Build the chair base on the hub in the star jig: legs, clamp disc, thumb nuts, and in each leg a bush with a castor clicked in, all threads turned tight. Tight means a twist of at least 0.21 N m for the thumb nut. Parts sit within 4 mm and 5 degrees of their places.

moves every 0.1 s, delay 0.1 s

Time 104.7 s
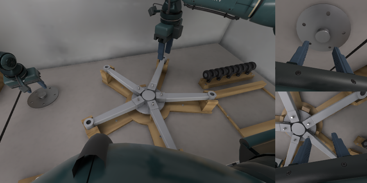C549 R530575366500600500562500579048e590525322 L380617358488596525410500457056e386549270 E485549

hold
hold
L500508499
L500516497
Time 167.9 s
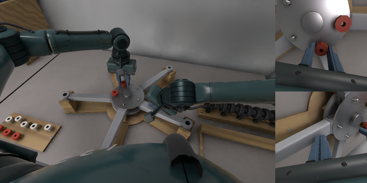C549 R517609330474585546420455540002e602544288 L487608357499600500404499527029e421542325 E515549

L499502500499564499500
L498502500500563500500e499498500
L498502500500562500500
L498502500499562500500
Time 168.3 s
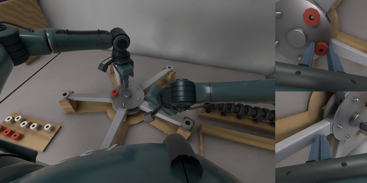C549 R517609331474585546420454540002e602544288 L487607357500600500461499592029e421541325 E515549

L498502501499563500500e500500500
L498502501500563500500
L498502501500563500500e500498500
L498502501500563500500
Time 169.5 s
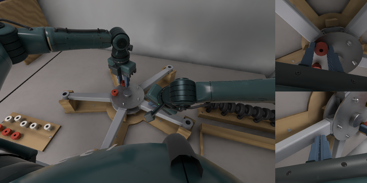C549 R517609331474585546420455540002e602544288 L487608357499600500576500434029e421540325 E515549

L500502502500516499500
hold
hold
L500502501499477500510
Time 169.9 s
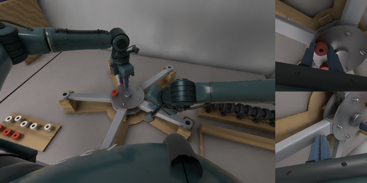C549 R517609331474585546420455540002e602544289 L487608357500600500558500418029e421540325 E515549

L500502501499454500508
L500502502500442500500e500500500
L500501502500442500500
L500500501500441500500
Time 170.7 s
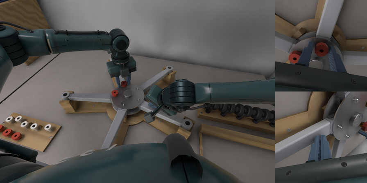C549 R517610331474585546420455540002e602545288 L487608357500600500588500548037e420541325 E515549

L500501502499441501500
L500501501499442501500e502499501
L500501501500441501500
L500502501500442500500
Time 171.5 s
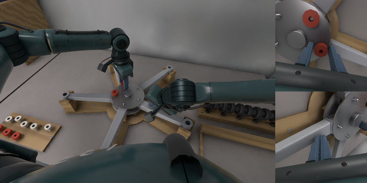C549 R517609331474585546420455540002e602544288 L487608357499600500444499583037e420542325 E515549

L500502501499441501500
L500501501500442501500
L500501501500442500500e500501500
L500502501500442500500
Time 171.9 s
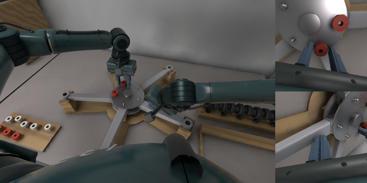C549 R517609331474585546420455540002e602544288 L487608357499600500401499514037e421542325 E515549

L500501502500441500500
L500501502499441500500e500501500
L500501502499441500500
L500501501500442500500
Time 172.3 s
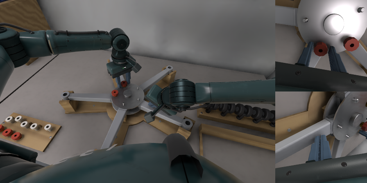C549 R517609331474585546420455540002e602544288 L487608357500600499423499436037e420543325 E515549

L500501501500442501500e500500500
L500501501499442501500
L500502501499449500484
L500502501500489500500e499498500
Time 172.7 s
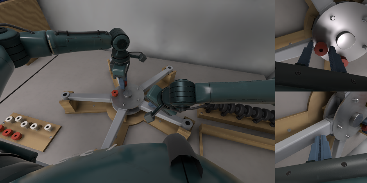C549 R517609331474585546420455540002e602544288 L487608357500600499495499400037e420543325 E515549

L500502501500534500500
L500501501500558500500
L500501501500563499500
L500501501500564499500e500498500
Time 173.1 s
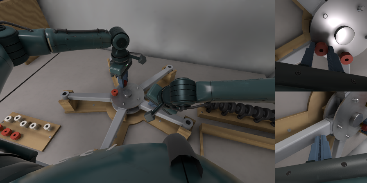C549 R517608330474585546420455540002e602544288 L487607357500600499453499412029e420542325 E515549

L500501500500564499500
L500501500500564499500
L500501500500563499500e500499500
L499501500500563499500
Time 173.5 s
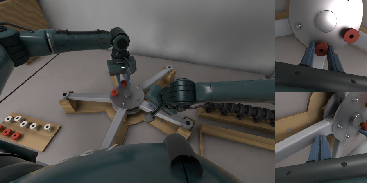C549 R517609330474585546420455540002e602544288 L487608357499600499402499483029e421542325 E515549

L499501500500563499500
L499501500500564499500e499498500
L499501500499564500500
L498501500499564500500
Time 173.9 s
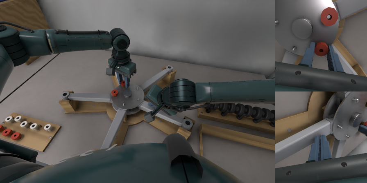C549 R517609330474585546420454540002e602544288 L487608357500600500425500566029e421541325 E515549

L498501500500563500500e500499500
L498501500500562500500
L498501501500563500500
L498501501500564500500e499497500
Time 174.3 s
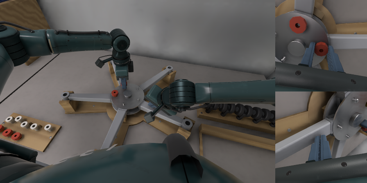C549 R517610330474585546420455540002e602544288 L487609357500600500504500600029e421542325 E515549

L498501501500564500500
L498501501500563500500
L498501502500562500500
L498501502500564499500e500499500
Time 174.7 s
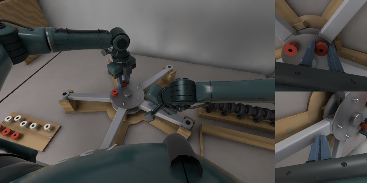C549 R517608330474585546420455540002e602544288 L487608357499600500581501559029e421540325 E515549

L498501502500563499500
L499501502500563499500
L499501502500564499500e499498500
L499501502500563499500
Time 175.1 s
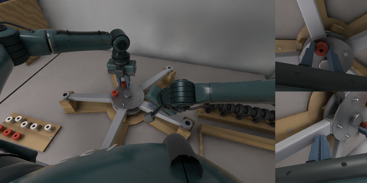C549 R517610331474585546420455540002e602544288 L487609357499600500596501473029e421541325 E515549

L499501502500555499500
L500501502500513499500
L500501502500467499510e500499500
L500501502500443500508
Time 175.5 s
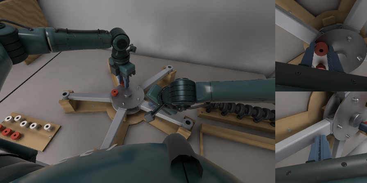C549 R517609331474585546420455540002e602544288 L487608357499600500576500435029e421540325 E515549

L500501502500438500500
L500502501499437500500e500502500
L500501501499437500500
L500501501500437500500
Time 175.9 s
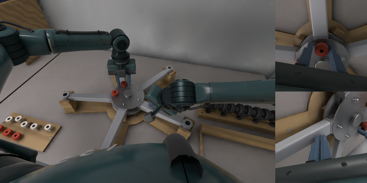C549 R517609331474585546420455540002e602544288 L487609357499600500599501517037e421541325 E515549

L500501501500437500500e499498500
L500502501500437500500
L500501502499438501500
L500501502499438500500
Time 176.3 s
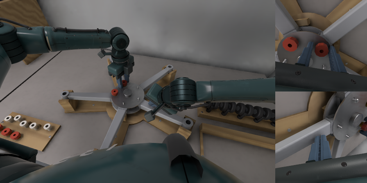C549 R517608330474585546420455540002e602543288 L487607357500600500549500587037e420540325 E515549

L500502501499437500500e500500500
L500501501500436501500
L500501501500436501500
L500502501499438500500e500501500
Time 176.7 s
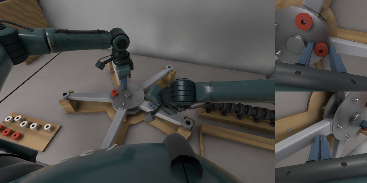C549 R517609331474585546420455540002e602544288 L487608357499600500462500593037e421541325 E515549

L500501501499437500500
L500501502500437501500
L500501501500436501500e500500500
L500502501500437500500
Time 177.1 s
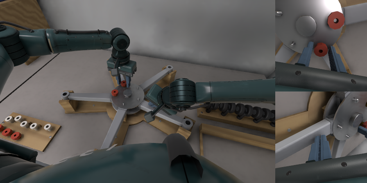C549 R517609331474585546420455540002e602544288 L487608357499600500404499527037e421542325 E515549

L500501501500438500500
L500501502499437500500e500501500
L500501502499437500500
L500501502500437500500
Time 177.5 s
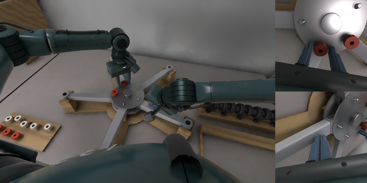C549 R517609331474585546420455540002e602544288 L487608357500600499418499442037e420542325 E515549

L500502501500437501500e500500500
L500501501500437500500
L500501501500441500500
L500502501499462500500
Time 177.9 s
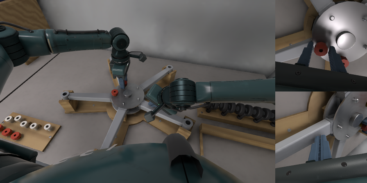C549 R517609331474585546420455540002e602544288 L487608357500600500493500400037e420542325 E515549

hold
L500501502500498500500
hold
hold
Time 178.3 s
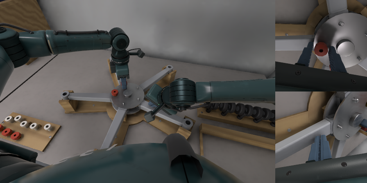C549 R517609331474585546420455540002e602544288 L487608357500600500517500401037e420543325 E515549

L500501501500525500484e500498500
L500501501500550500500
L500501501500561500500e502498501
L501502501499562500500
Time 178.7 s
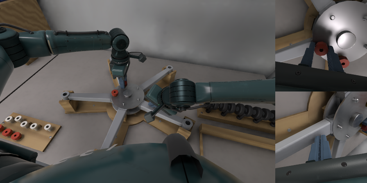C549 R517609331474585546420455540002e602544288 L487608357500600500472500404028e420543324 E515549

L500502500499563500500e502499501
L500502500499563499500
L500502500499563499490e500498500
L500502500500563500500
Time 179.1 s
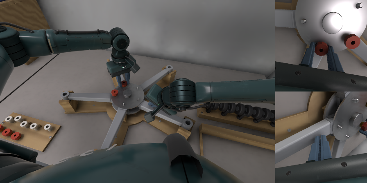C549 R517609330474585546420455540002e602544288 L487608357500600499408500462028e420542325 E515549

L499502500500563500500
L499502499500563500500e499497500
L499502499499563500500
L499502501500563500500
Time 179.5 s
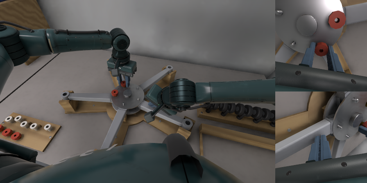C549 R517609331474585546420454540002e602544288 L487608357499600500412499548027e421541325 E515549

L499502501499563500500
L499502501499562500500e500498500
L499502501500563500500
L499502501500563500500
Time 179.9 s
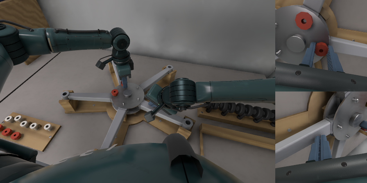C549 R517609331474585546420455540002e602544288 L487608357499600500482500598027e421541325 E515549

L499502501500563500500e500500500
L499502501500562499500
L499502501500563499500
L499502501500563500500e500499500
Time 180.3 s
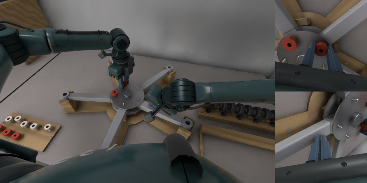C549 R517609331474585546420455540002e602544288 L487608357500600500566500575027e421541325 E515549

L499502501500563500500
L499502501500562499500
L499502501500563499500e499497500
L499502501500562499500
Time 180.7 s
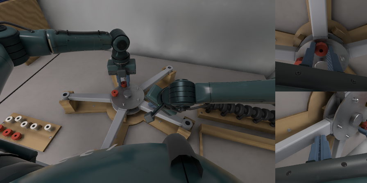C549 R517609331474585546420455540002e602544288 L487609357500600500600500495027e421541325 E515549

L499502501500563499500
L499502501500556499500
L499502501500515499500
L499502501500471499510e499498500
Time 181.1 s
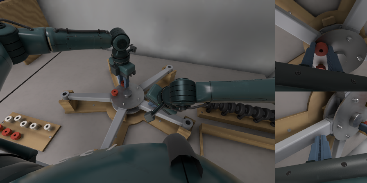C549 R517609331474585546420455540002e602544288 L487608357499600500567500425027e421540325 E515549

L499502501499446500500
L499502501499440500500
L500501502500440500500
L501501502500441500500e500500500
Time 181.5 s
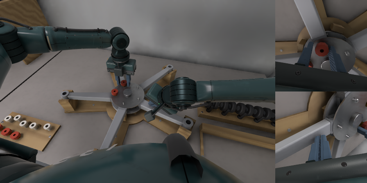C549 R517608330474585546420455540002e602543288 L487607357500600499599500489037e421539325 E515549

L500501501500441500500
L500501501500440500500
L500502501500441500500e500500500
L500501502499441501500
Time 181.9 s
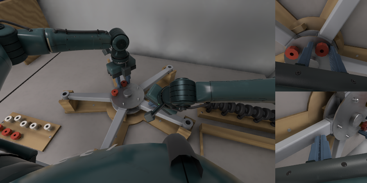C549 R517608331474585546420455540002e602544288 L487608357500600500574500567037e420541325 E515549

L500501502499441501500
L500502501499441500500e500501500
L500501501500442500500
L500501501500442501500
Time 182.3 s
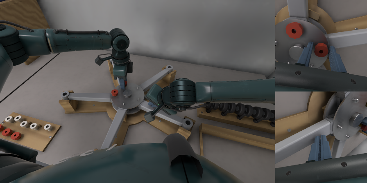C549 R517609331474585546420455540002e602544288 L487608357500600500499500600037e421541325 E515549

L500501501500441501500e500499500
L500502502500441500500
L500501502500440500500
L500501501499441500500
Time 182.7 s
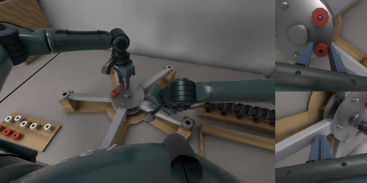C549 R517609331474585546420455540002e602544288 L487608357499600500425499566037e421541325 E515549

L500501501499441500500e500500500
L500502501499441500500
L500501502500440500500
L500502501500448501484e500500500
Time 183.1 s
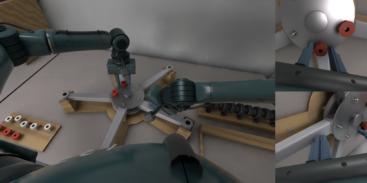C549 R517609331474585546420455540002e602544288 L487608357500600499401500488037e420542325 E515549

L500501501500488500500
L500501501500530500500
L499501501500553500500
L499501501500557500500e500498500
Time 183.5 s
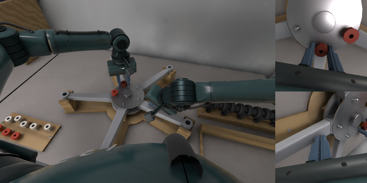C549 R517609330474585546420455540002e602544288 L487608357499600500401499486029e420542325 E515549

L499501501500559500500
L499501501500559500490
L499501501500558500500e499497500
L499501501499559500500
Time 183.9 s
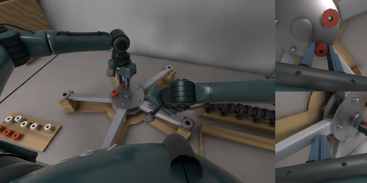C549 R517609330474585546420455540002e602544288 L487609357499600500422499562029e421542325 E515549

L499501501499559500500
L499501501500558499500
L499501501500558499500e500499500
L499501501500557500500
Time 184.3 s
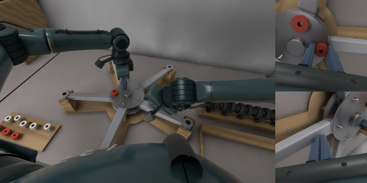C549 R517608330474585546420455540002e602544288 L487608357500600500494500600029e420541325 E515549

L499501501500547500500
L500501501500537500500
L499501501500530500500e499496500
L499501501500529500500
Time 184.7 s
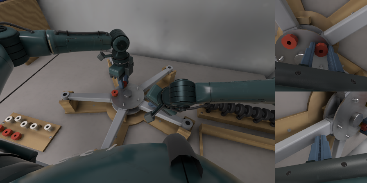C549 R517609330474585546420455540002e602544288 L487609357500600500553500585029e420542325 E515549

L499501501500530500500
L499501501500529500500
L499501501500529500500
L499501501500529500500
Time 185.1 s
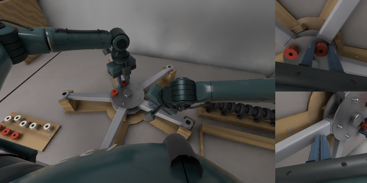C549 R517608330474585546420455540002e602544288 L487608357500600500583500556029e421540325 E515549

L499501501500529500500
L499501500500529500500e500498500
L499501500500529499500
L499501500500529499500
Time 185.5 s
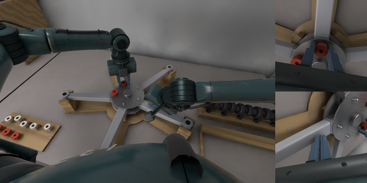C549 R517609330474585546420455540002e602544288 L487609357499600500599501517029e421541325 E515549

L499501500500529499500
L499501500500529500500
L499501500500530500500
L499501500499528500500e500498500
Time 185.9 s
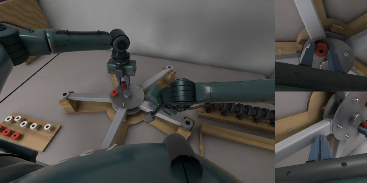C549 R517609330474585546420455540002e602544288 L487609357500600500597500476029e421541325 E515549

L500501501500499500500
hold
hold
hold
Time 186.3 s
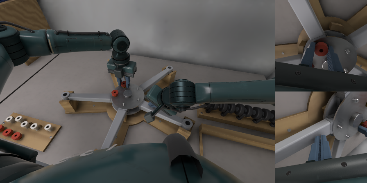C549 R517609331474585546420455540002e602544288 L487609357500600500596500471028e421541325 E515549

hold
L500501503500506500500
L500501503500512500500
L500501502500510500500
hold
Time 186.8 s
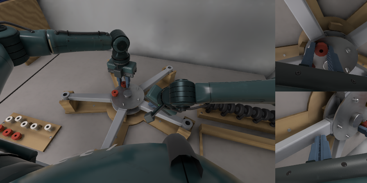C549 R517609331474585546420455540002e602544288 L487609357500600500593500464027e421542325 E515549

hold
L500501501500512500500
L500501501500524500500
L500501501500530500500
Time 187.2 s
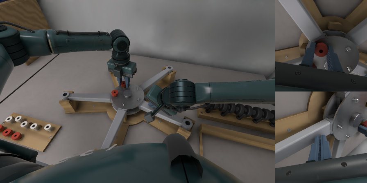C549 R517609331474585546420455540002e602544288 L487609357500600500590501456027e421542325 E515549

L500501501500528500500
L500501501500495500500
hold
hold
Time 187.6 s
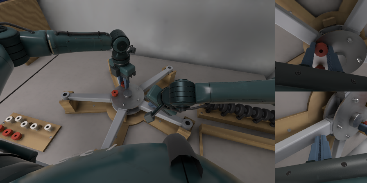C549 R517609331474585546420455540002e602544288 L487609357500600501576501435027e421542325 E515549

hold
hold
L500501501500506500500
L500501501500512500500
L500501501500511500500
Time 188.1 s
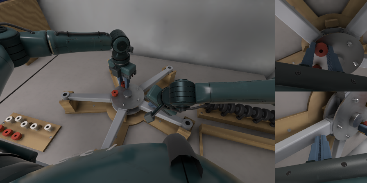C549 R517609330474585546420455540002e602544288 L487609357500600501580501440027e421542325 E515549

hold
hold
R501508500 L500501501499502500510
R501500500 L500499501
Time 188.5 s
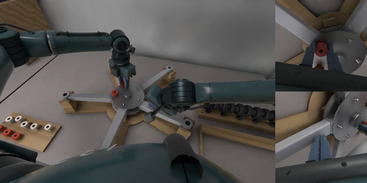C549 R517609330474585546420455540002e602544288 L487609357500600501574501433027e420542325 E515549

R501488500 L499489501500500500500
R501473500 L496477498500495500500e493486498
R501457500 L482479491500478500500
R501447500 L467489483500459500500
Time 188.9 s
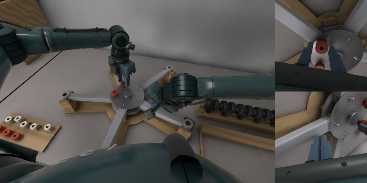C549 R517604330475586544420456541003e602540288 L486604357500600500576500435037e419540324 E515549

R506443501498502500500 L458498478500448499500
R513447501496505501500 L457501477499447499500
R529457503492511502500 L457502478499446500500e461498472
R543469504488517503500 L457501478499445500500e463497469
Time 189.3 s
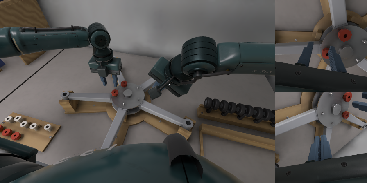C549 R520581330476587543422457545003e605528285 L471601349501600501600499494037e404538315 E515549

R554483504485522504500 L457501478499445500500e463498465
R558494504484525504500 L457502477499446500500
R559501504484526503500 L457502478499446500500
R560502504484526502500 L457502477499445500500
